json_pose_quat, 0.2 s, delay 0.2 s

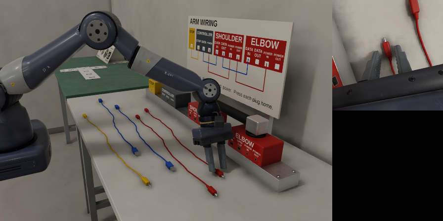R 609 -356 24, 0 -36 -93, -100 1 0, 29. Base. Camera 171 -921 467, 40 84 -36, 90 -43 0
{"arm": {"position": [0.609, -0.356, 0.024], "rotation": [0.132, 0.692, -0.697, 0.130], "gripper": 0.029}, "base": [0.000, 0.000, 0.000]}

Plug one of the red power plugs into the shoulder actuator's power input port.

{"arm": {"position": [0.609, -0.360, 0.015], "rotation": [0.132, 0.692, -0.697, 0.131]}}
